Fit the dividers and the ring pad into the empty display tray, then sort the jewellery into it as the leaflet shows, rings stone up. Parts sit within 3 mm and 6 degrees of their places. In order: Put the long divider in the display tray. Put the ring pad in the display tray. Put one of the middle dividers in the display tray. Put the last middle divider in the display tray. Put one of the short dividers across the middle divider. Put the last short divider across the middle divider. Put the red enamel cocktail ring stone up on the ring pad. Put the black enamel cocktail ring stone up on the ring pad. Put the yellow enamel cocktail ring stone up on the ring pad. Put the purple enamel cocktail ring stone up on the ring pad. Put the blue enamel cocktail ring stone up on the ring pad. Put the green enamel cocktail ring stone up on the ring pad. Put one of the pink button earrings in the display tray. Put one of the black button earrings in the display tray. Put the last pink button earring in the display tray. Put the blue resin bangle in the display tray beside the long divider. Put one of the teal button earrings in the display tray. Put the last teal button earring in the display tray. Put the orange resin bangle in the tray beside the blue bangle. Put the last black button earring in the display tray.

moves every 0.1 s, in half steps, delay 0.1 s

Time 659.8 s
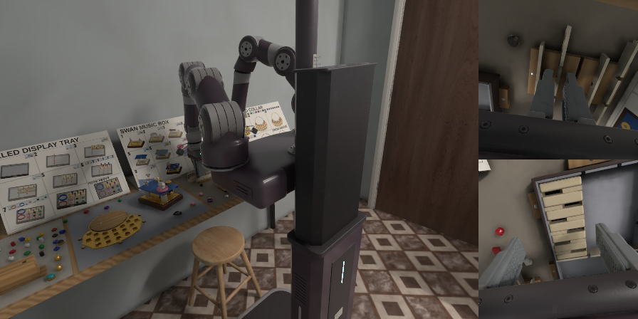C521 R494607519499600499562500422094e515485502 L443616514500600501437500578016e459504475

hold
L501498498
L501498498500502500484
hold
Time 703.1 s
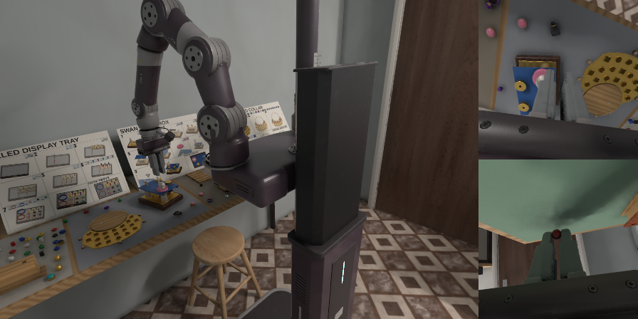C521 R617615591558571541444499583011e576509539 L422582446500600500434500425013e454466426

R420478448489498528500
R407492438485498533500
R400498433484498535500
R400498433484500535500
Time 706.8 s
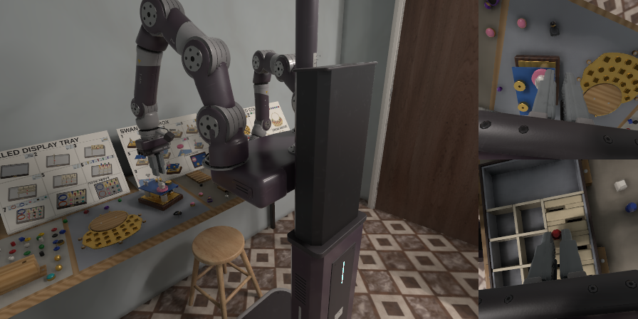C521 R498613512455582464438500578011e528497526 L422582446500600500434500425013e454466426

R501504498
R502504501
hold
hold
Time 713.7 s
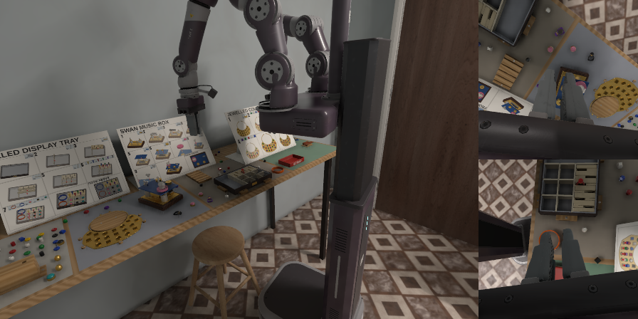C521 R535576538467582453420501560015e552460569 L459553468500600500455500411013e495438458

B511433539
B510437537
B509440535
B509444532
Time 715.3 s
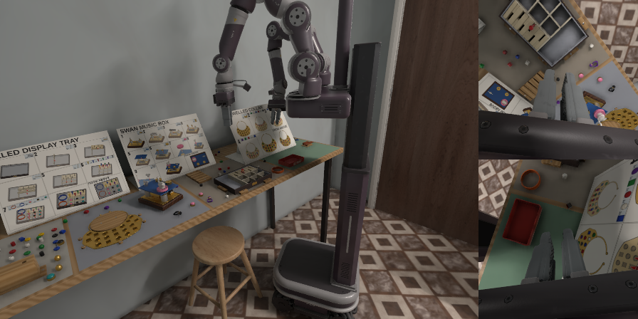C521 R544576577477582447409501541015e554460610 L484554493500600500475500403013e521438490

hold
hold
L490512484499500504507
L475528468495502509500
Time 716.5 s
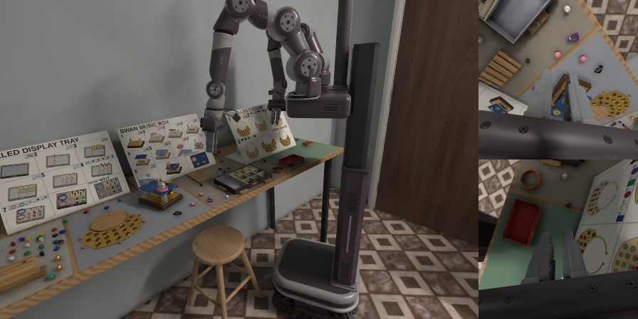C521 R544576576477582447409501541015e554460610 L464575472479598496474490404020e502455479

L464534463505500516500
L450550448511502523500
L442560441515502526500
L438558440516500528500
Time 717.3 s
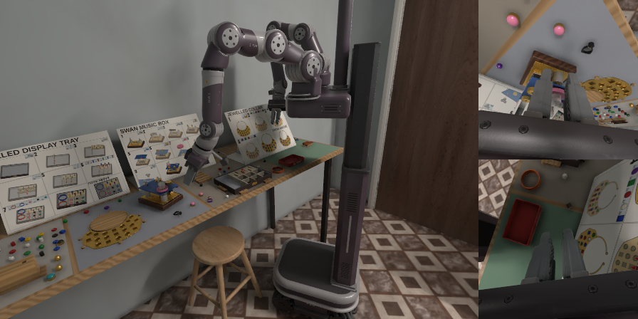C521 R544576576477582447409501541015e554460610 L441599450446583515473499404020e491485452

L449554450512506533500
L462552462508506526500
L478544476505504518500
L493532489
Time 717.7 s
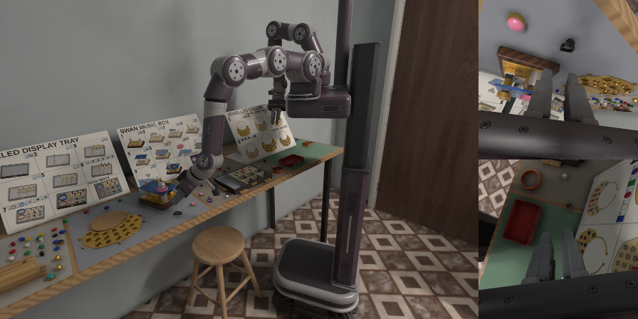C521 R543576576477582447409501541015e554460611 L432610442433570523468501405020e493506443

L501518498
L502506501
hold
hold
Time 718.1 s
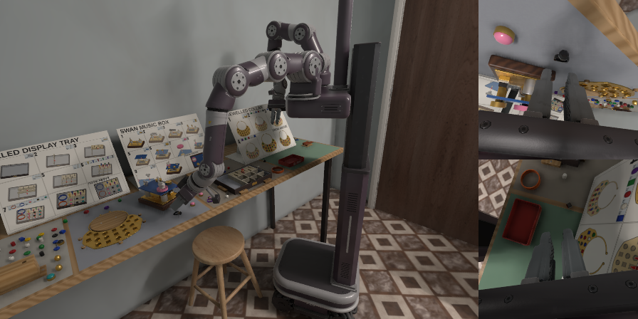C521 R544576576477582447409501541015e554460611 L432613442432569523468500405020e493509443

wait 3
L503496503
hold
hold
L504498501
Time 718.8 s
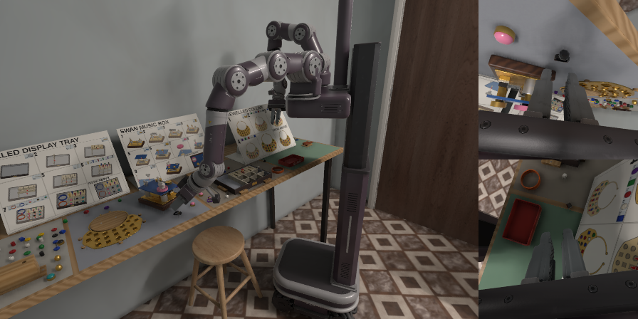C521 R544576576477582447409501541015e554460610 L432613442432569523468500405020e493509443

L506502500501502503500
L509508499501504503500
L509516497500504500500
L508520496500504500500
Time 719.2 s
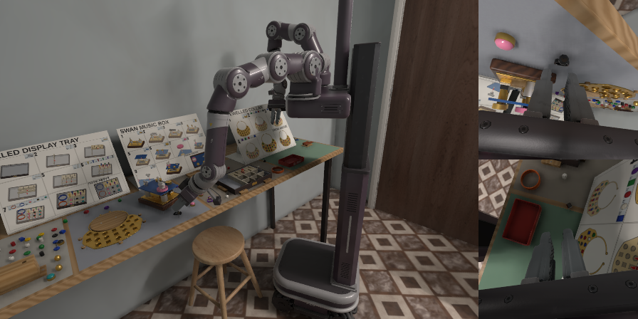C521 R544576576477582447409501541015e554460610 L433615441432569525466500406020e494512442

L507518498
L503512499
L502506501
hold
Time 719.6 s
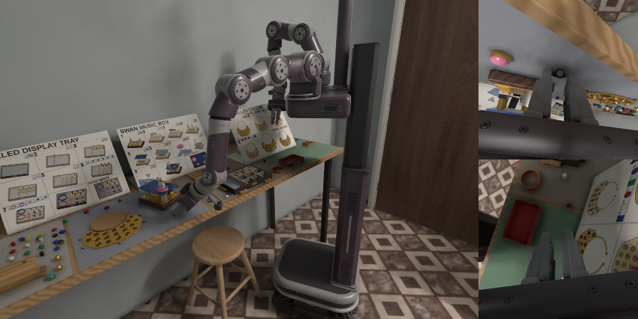C521 R543576576477582447409501541015e554460610 L433619441432569526465501406020e495515442

hold
L502496501499500502480
hold
L502498501500500500500
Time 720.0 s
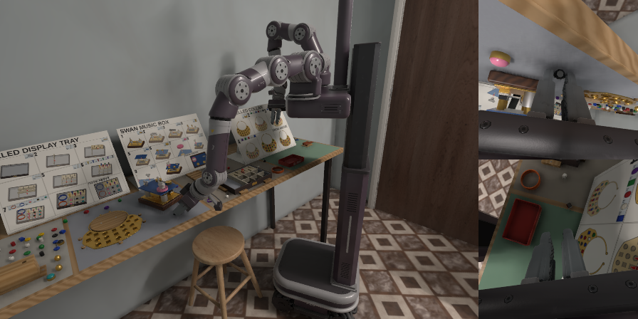C521 R544576576477582447409501541015e554460610 L434619441432568526465500406011e495515441

hold
hold
hold
L505478504497502501500
L508458509496508501500
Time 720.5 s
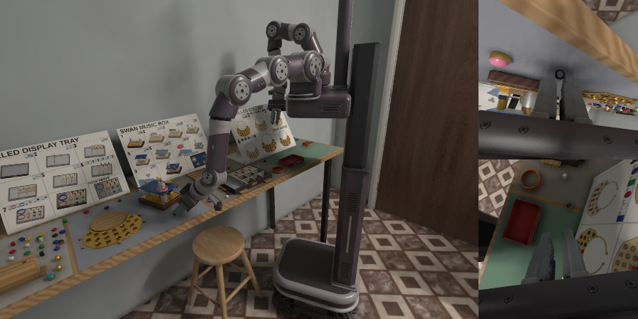C521 R543576576477582447409501541015e554460610 L434618441432568526465500406011e495514441

L516452522487524502500
L528460537479540506500
L537474548472556510500
L542486558467566512500
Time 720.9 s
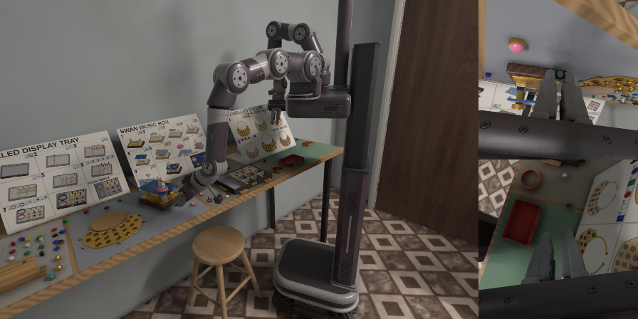C521 R544576576477582447409501541015e554460611 L437610446436570531446487417011e494504442

L543492561466570514500
L546494559467572517500
L546494559468574519500
L546492559470576522500
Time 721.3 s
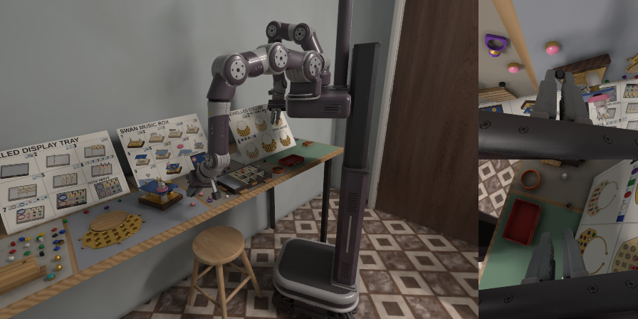C521 R543576576477582447409501541015e554460610 L446609459447573543416463460011e493500445

L548492560474574523500
L546494557475574524500
Re501500498 L545494557477574526500e484488516
L545492557480576529500
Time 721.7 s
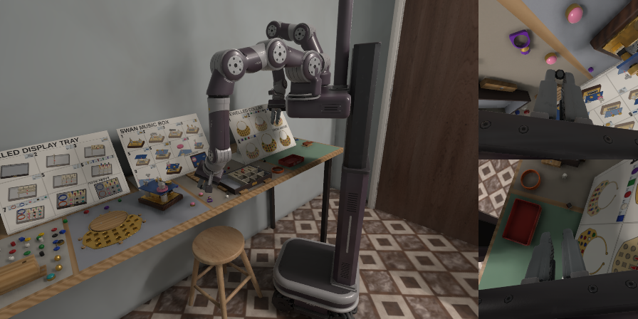C521 R544576576477582447409501541015e554460610 L455608471461575553418446517011e491497448

L545494555484574529500
L546494553484574529500
L544492552486574531500
L542492552489574532500
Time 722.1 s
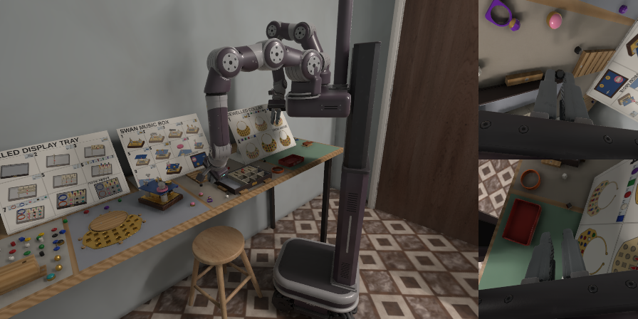C521 R543576576477582447409501541015e554460610 L464607482476576560453437562011e488495453

L543494550492574531500
L543494548494574532500
L541494547496574532500
L541492547498574533500
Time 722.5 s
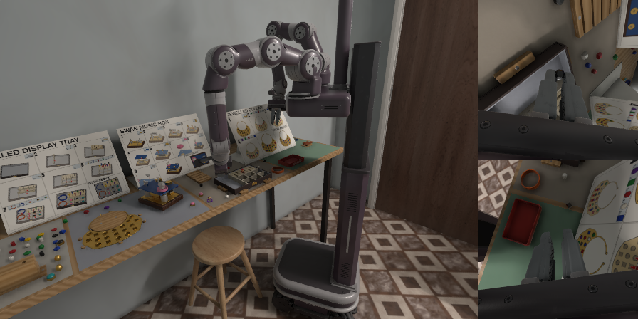C521 R544576576477582447409501541015e554460610 L473606493493577564509437577011e486494461

L542494545500574534500
L541494543500574532500
L539494542503574530500
L539494542505574531500
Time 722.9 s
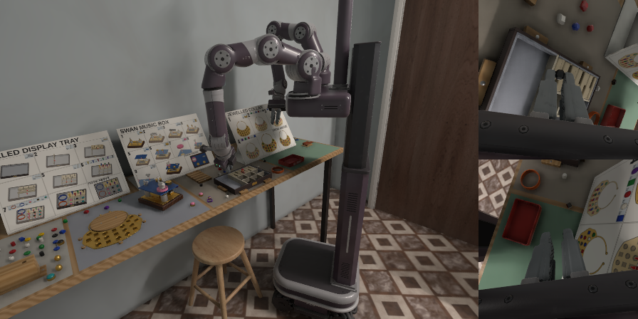C521 R544576576477582447409501541015e554460610 L481605503509578562563447557011e484492470

L539494542506574532500
L537494540509574530500
L538494538512576529500
L537494535512574527500
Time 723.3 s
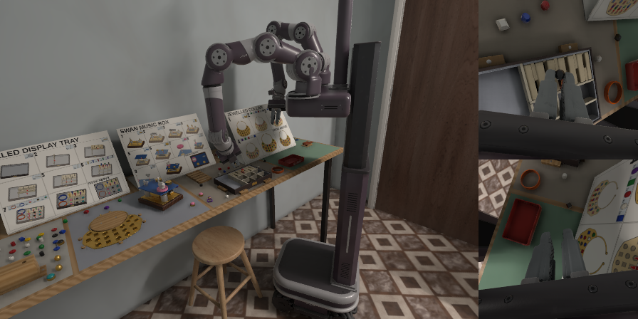C521 R544576577477582447409501541015e554460610 L489605512525579556593464510011e483491481

L537496535512574527500
L534496537513574525500
L533496534513570523500
L530496529514566521500
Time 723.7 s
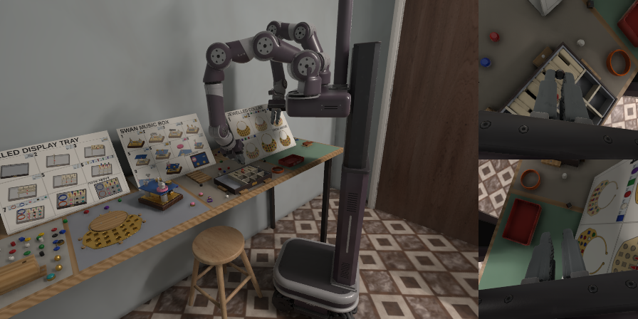C521 R544576577477582447409501541015e554460610 L496604520538581545588485455011e484489494

Re499500502 L524504525513556517500e524506542
L521516520510546514500
L515522511508530509500
L507522504503512503500
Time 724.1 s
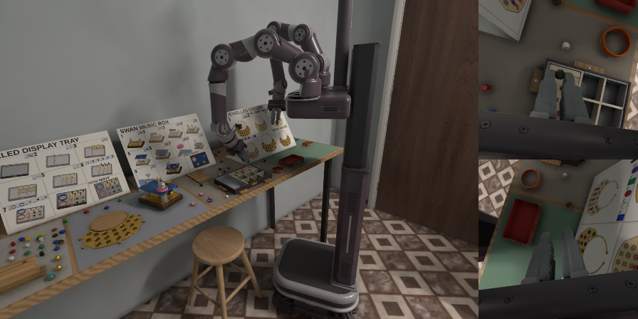C521 R544576577477582447409501541015e554460610 L501606525544582536565499424011e490492502

L504518499
L501506498499500502500
hold
hold
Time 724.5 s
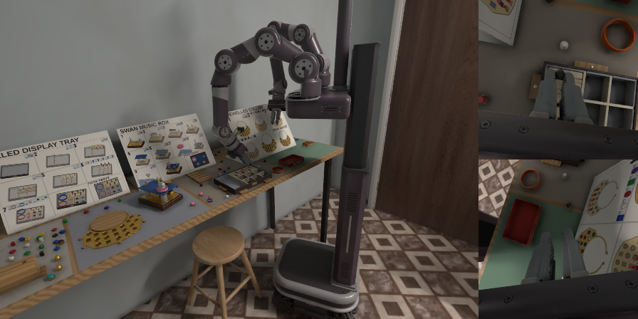C521 R544576577477582447409501541015e554460610 L501609525544583535562500422011e490494502

L502504501
L502510501
L502510501
L502508501500500500500
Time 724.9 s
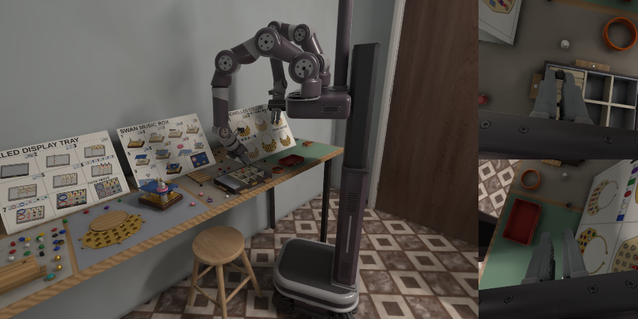C521 R544576577477582447409501541015e554460610 L501611526544583535562500422011e490496502

L500506500
Re499500502 L501504498e507508498
L503504499
L503504499
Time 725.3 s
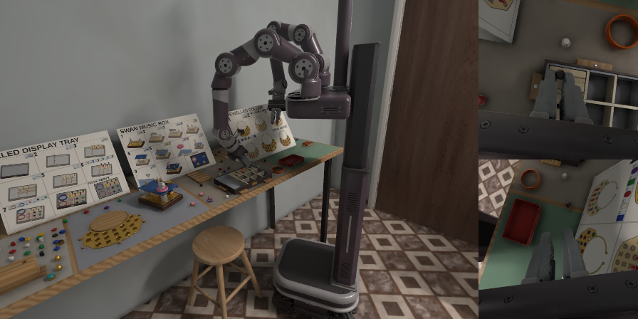C521 R544576577477582447409501541015e554460610 L501612526544583535562500422011e491498502

L503504499
L502504501
L502502501
hold
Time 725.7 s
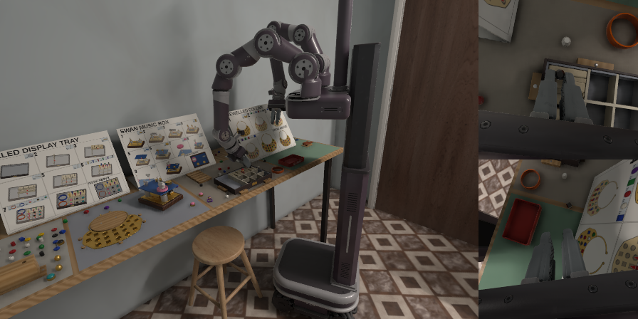C521 R544576577477582447409501541015e554460610 L501614526544583535562500422011e491499502

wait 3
L501500498
hold
hold
L503498499
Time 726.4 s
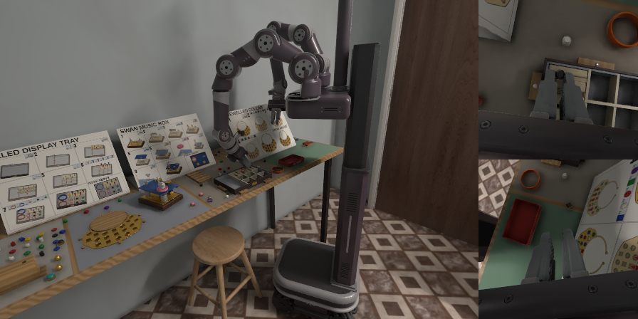C521 R544576577477582447409501541015e554460610 L501614526544583535562500422011e491499502

hold
L503498499500500500510
L503498499500500500504
hold
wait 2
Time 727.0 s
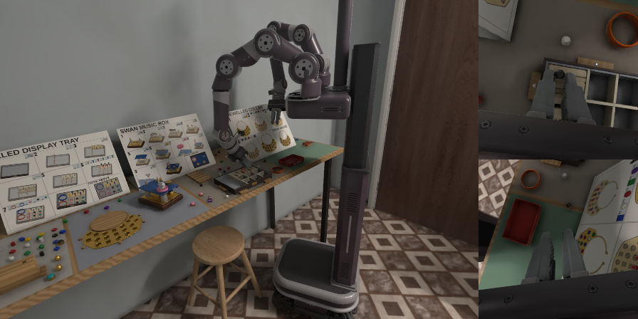C521 R544576577477582447409501541015e554460610 L501614525544583535562500422015e491499502

hold
R504482514503498499515 L502484501
R507462530506498500500 L501468498500498500500
R512444548509496499500 L499456497499488496500
R513432563511496499500 L499454497499474491500
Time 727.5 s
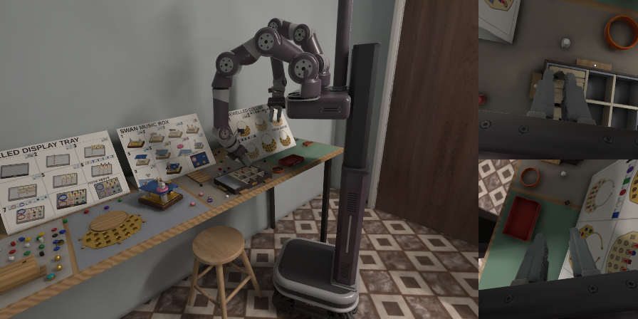C521 R544571581478583449409500540030e559451610 L501609525544582536564500423015e492494501

R511430575513494498500 L493466496497456484500
R512434580514494496500 L488484492496442480505
R514442587512494496500 L486494491497432478500
R514448591512494496500 L484498491497430478500
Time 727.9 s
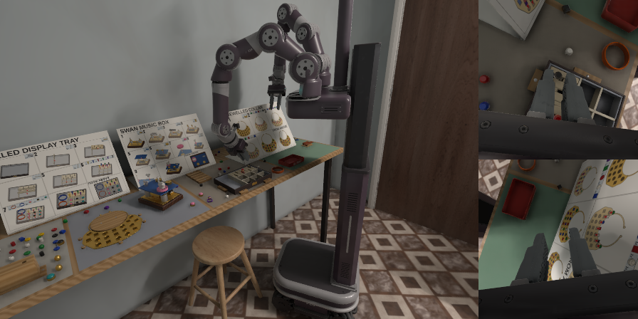C521 R547556598480588457407497537030e572438607 L499604524538578549586489450020e491491493

R515456595514494496500 L484498491495430477500
R517462602514494496500 L485498489495428475500
R518474605514494496500 L483500486497428476500
R516484604514494496500 L483500486498430474500
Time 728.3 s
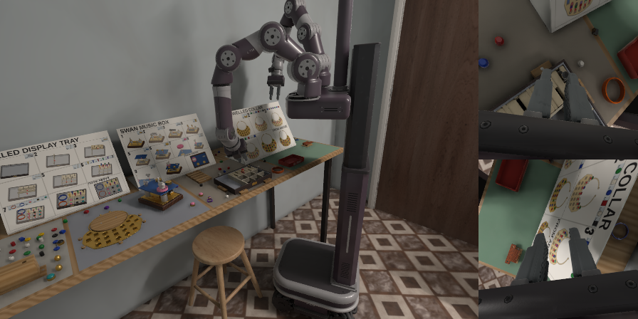C521 R550548619484592464405496532030e578436608 L495604522521574563596471501020e492493484

R516498606514494496500 L482500486499428472500
R516512606514492496500 L480500483499428472500
R516526604514494496500 L481500481499428472500
R516540598514494496500 L481500481499430472500
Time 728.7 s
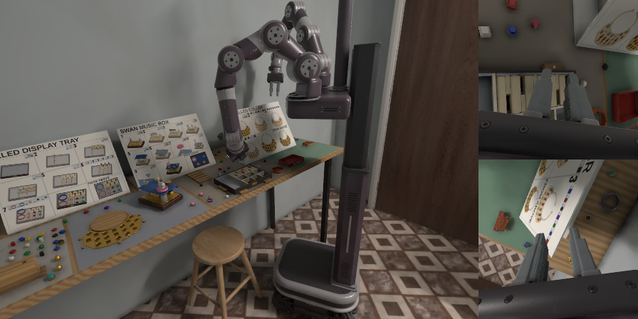C521 R553548641487595472404495527030e579442618 L491604518501572569573453549020e494493478

R515556589515494494500 L482500479499430472500
R514570580515494494500 L480500477501430473500
R511582569516494497500 L481502475500430475500
R510588560516494497500 L479502474500430475500
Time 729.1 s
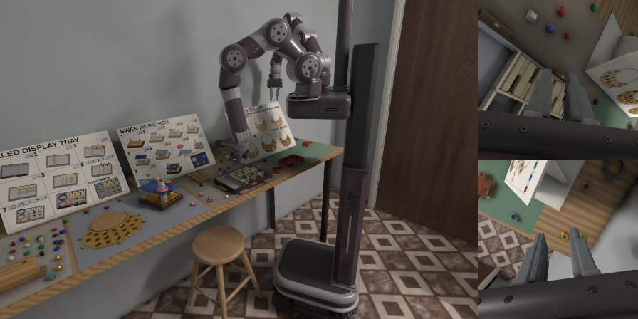C521 R555562660492598480403497522030e576454631 L486604514480574564528441576020e496492476

R507594549516494497500 L482502473501430477500
R506598538514494496500 L480502470501430479500
R506602532514494496500 L481504468500428481500
R505604525516494497500 L479504468499428483500
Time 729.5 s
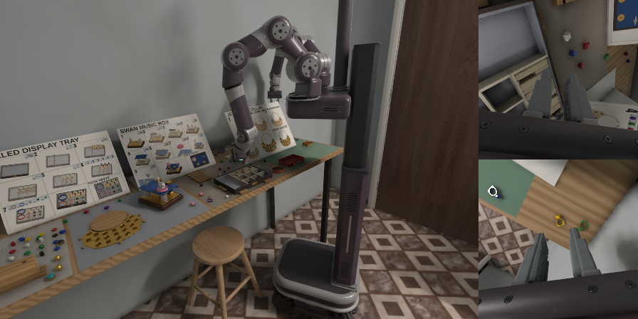C521 R557582670495599488402497518030e573470640 L482605508463578550475440576020e497491478

R503604516516494495500 L479502468501430485500
R503602511515494494500 L480502466501430490500
R502592507511494497500 L480502466502430494500
R501580503509496499500 L480502466501430496500
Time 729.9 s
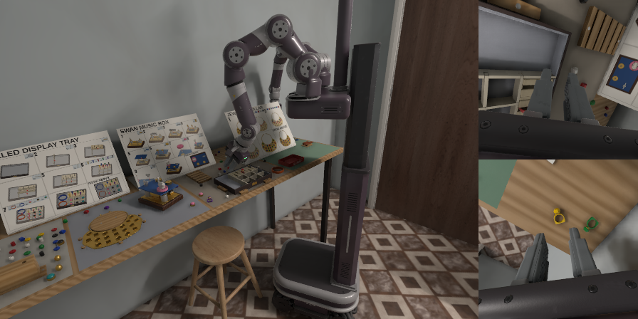C521 R557605674499600497401500513030e570487645 L477606501450582528434443550020e498490485

R502558501 L480500466503432499500
R503536499 L480500464503432503500
R501516496 L478500463504432508500
L480498464503432509500
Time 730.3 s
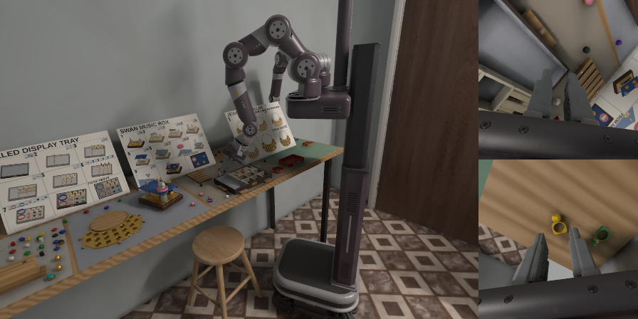C521 R558616674500600499401500512030e569495646 L473606494442581502419442508020e498491494

R501500498 L482498465504432512500
L482498467505432516500
L483498467506432521500
L483498469507432523500
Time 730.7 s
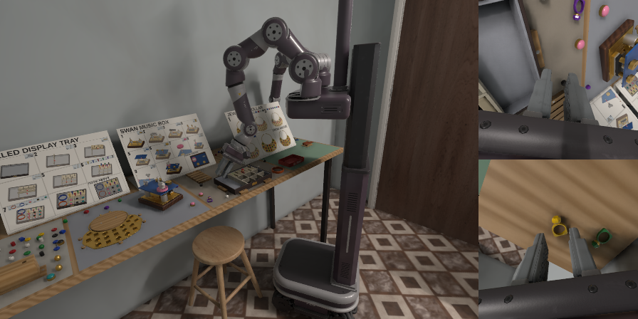C521 R558616674500600500401500512030e569495646 L469606486440576476432435466020e499494503

L483498469506434525500
L485496470508436528500
L486496472509436530500
L488498473510436533500
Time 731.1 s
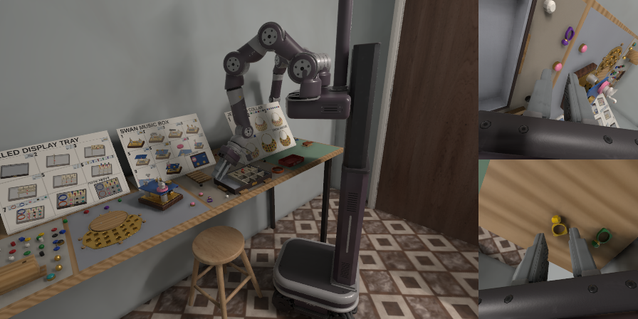C521 R558616674500600500401500512030e569495646 L465606479444567451470429436020e498499508

L488498473510436533500
L490498473512436533500
L489498475513436536500
L491498476513436538500
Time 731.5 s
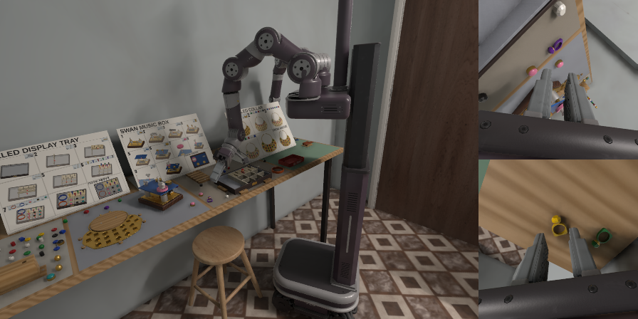C521 R558616674500600500401500512030e569495646 L463606474457560433522435427020e496503510

L493500477513434538500
L495500477513434538500
L496500480513436538500
L495502482513436536500
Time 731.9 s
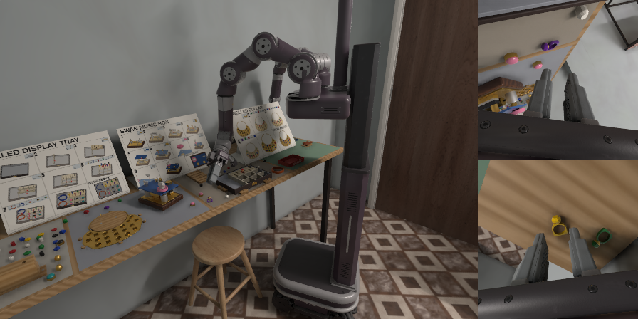C521 R558616674500600500401500512030e569495646 L461606469476558422570455445020e493506509

L495502482512436535500
L497502482512436533500
L497504484514436534500
L496506486512440533500
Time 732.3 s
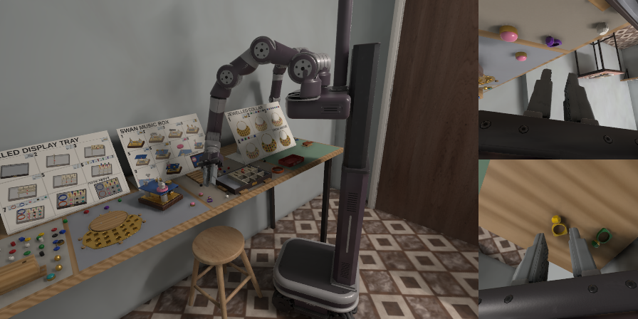C521 R558616674500600500401500512030e569495646 L460606465499562422597481484020e489508504

L497514489510450528500
L499522491508464520500
L498526493504480512500
L499526496503492505500
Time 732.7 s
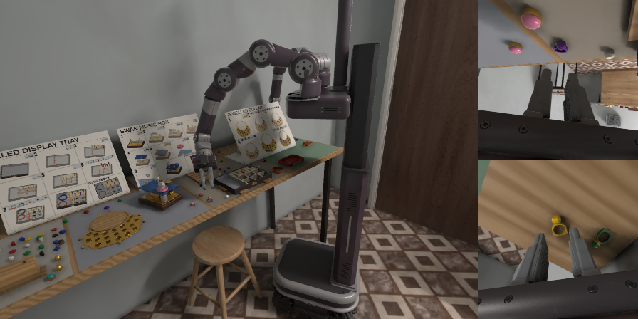C521 R558616674500600500401500512030e569495646 L460610463513569428599499517020e487512499

L503516499
hold
hold
hold
